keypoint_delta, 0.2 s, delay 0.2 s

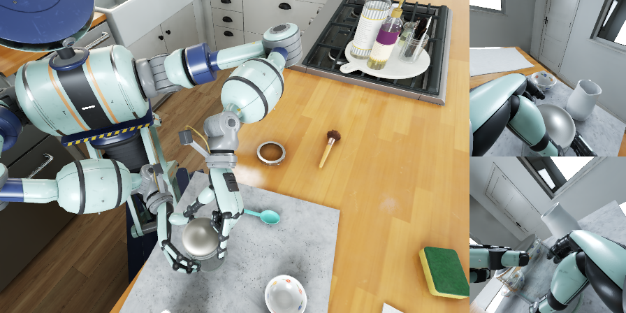R -107 576 205, 92 24 -31, -31 0 -95, 77, tips 15 2 125, 21 93 126, 4 94 125, -13 92 121. L -94 506 206, -53 72 -45, -65 0 76, 72, tips 15 12 123, 16 -105 124, 6 -44 74, -10 -40 66. Camera 1550, -5 78 62, 100 6 0

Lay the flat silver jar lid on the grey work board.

R500500500495500486504500515t501533497i499483501m500490500r500494500 L499503501510500490491500512t500489501i500511502m500500501r500500500
